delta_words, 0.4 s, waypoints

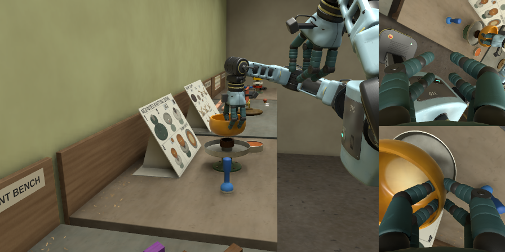R 162 289 1203, -2 100 8, 28 9 -96, 0, tips 18 -9 130, 19 7 130, -19 7 130, -19 -9 130. L 259 59 749, -16 85 50, -25 -53 81, 22, tips 18 19 131, 19 -19 132, -19 -19 131, -19 19 131. Camera 482, -1 23 97, 100 2 0

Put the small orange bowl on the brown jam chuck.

R down 2 near 2 tipnear 1t500530479i500461466m500460465r500542463 L right 0t500501500i500500500m500500500r500501500
